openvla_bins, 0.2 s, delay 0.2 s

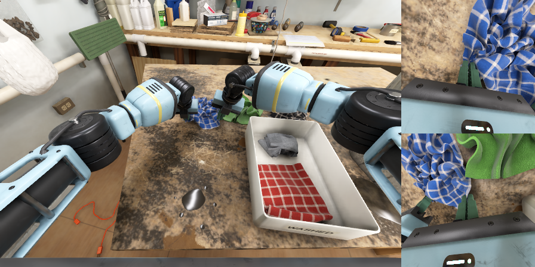R 84 -73 650, -18 45 87, 95 31 4, 2. L -67 -76 710, 0 36 93, 100 0 0, 4. Base. Head 0 47. Camera 484, 0 -68 -73

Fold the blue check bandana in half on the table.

130 122 117 123 142 137 0 121 118 110 127 128 128 6 128 128 128 128 128
